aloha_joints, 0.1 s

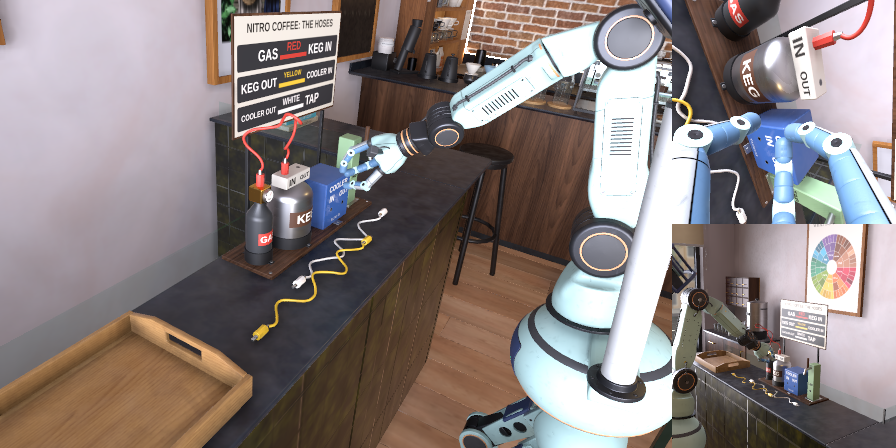R joints 0 -1 127 -38 -9 83, 528 25 1124, 79 10 -60, 49 -70 53, 19, tips 0 -34 147, 8 5 147, -8 5 147. Torso joints 274. Base. Camera 100 996 1538, 37 -81 -46, -88 -46 9
[-0.004, -0.025, 2.223, -0.669, -0.148, 1.441, 0.14, 0.000, -0.034, 0.147, 0.008, 0.005, 0.147, -0.008, 0.005, 0.147, 0.274, 0.000, 0.000, 0.000]

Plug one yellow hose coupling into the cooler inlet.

[-0.069, -0.005, 2.172, -0.697, 0.092, 1.295, 0.14, 0.000, -0.035, 0.147, 0.009, 0.005, 0.147, -0.009, 0.005, 0.147, 0.274, 0.000, 0.000, 0.000]
